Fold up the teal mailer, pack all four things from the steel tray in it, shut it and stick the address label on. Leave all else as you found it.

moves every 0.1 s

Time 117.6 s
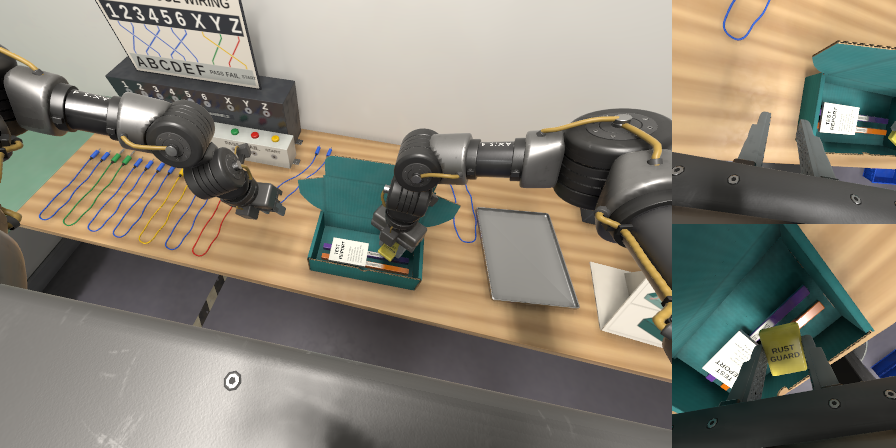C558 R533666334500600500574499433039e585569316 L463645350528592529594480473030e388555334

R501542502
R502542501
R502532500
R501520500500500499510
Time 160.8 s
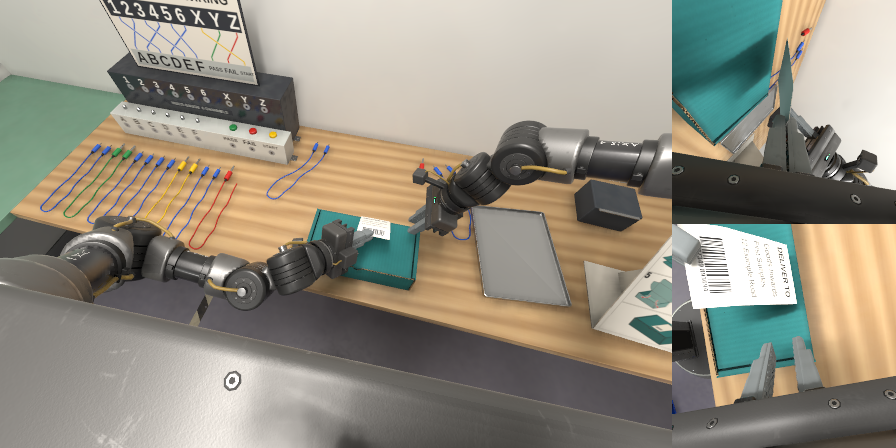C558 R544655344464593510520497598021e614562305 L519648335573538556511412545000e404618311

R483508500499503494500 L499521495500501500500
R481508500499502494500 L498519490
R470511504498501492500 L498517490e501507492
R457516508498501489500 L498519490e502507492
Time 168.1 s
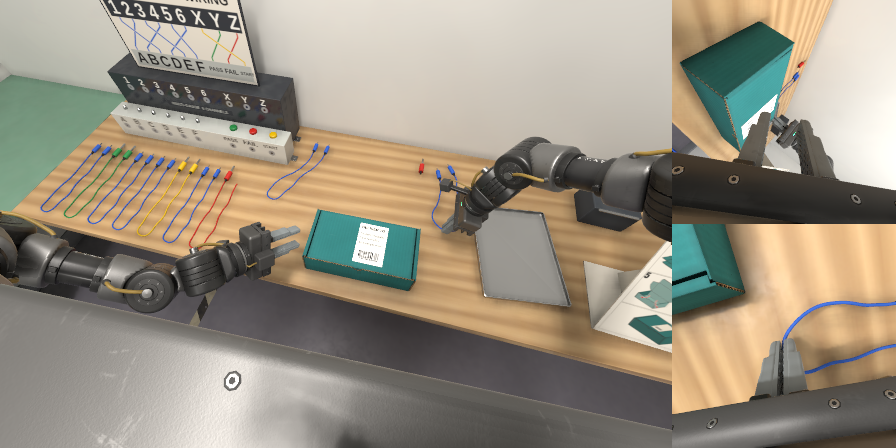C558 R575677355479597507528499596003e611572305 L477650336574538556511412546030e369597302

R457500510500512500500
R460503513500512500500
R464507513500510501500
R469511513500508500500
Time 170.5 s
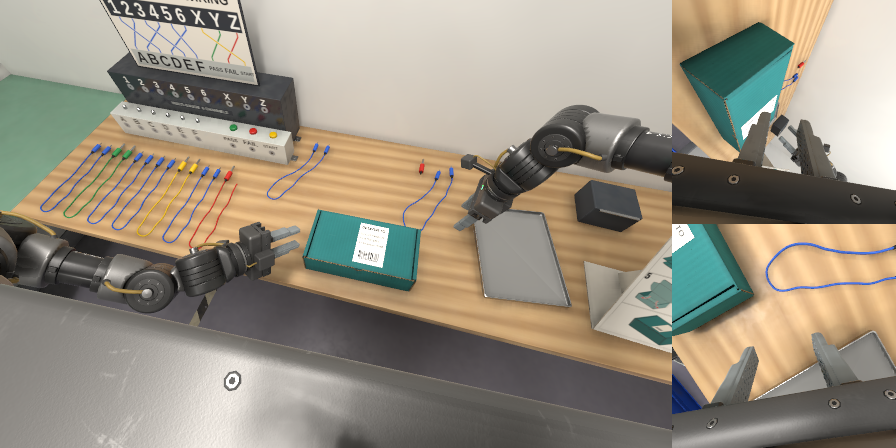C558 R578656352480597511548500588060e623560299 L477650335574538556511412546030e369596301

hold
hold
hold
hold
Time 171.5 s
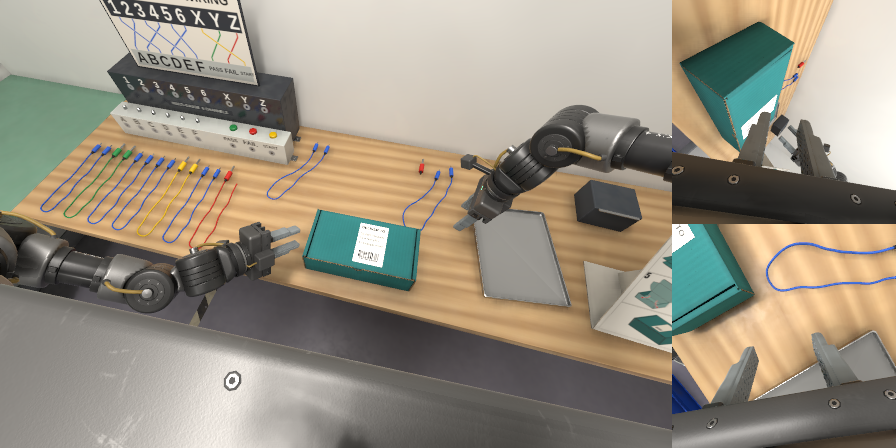C558 R578656352480597511548500588060e623561299 L477650335574538556511412546030e369597301

done
